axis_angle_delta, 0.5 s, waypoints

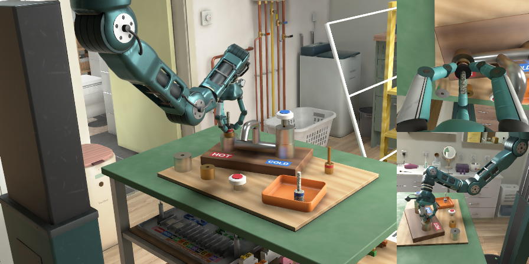R 588 147 125, 0 0 -100, -32 -95 0, 27, tips 0 -22 152, 19 11 152, -18 10 152. Base. Camera -512 -925 631, 63 70 -32, 73 -68 -6

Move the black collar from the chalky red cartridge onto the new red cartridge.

position: 0.1 -0.2 6.2; rotation: 0.02 -0.05 -1.00 1.0; gripper: 1.2; thumb: 0.0 0.9 -0.4; index: -1.3 -0.8 -0.6; middle: 1.2 -0.7 -0.6
base: 0.0 0.0 0.0
